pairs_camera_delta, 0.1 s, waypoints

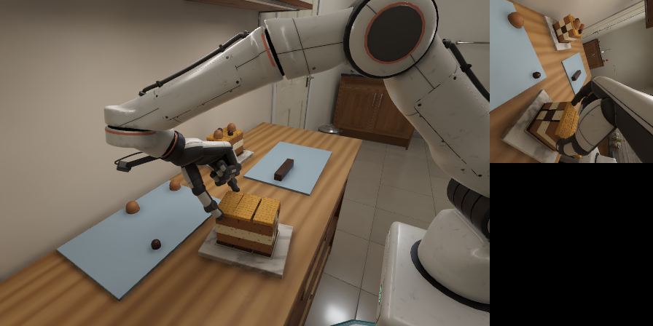R -47 90 621, 51 82 25, 33 -46 83, 63, tips 19 7 176, 21 120 178, 9 62 96, -14 59 85, -31 57 77. Base. Camera 509, -1 -88 -47

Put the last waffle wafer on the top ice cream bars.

position x=+0 y=+1 z=+1 rotation rx=+0.1 ry=+0.0 rz=-0.1 grip=+2 thumb thumb_x=+0 thumb_y=-1 thumb_z=+0 index index_x=+0 index_y=+2 index_z=+0 middle middle_x=+0 middle_y=+0 middle_z=+0 ring ring_x=+0 ring_y=+0 ring_z=+0 little little_x=+1 little_y=+0 little_z=+1 | base forward=+0 left=+0 turn_left=+0.0
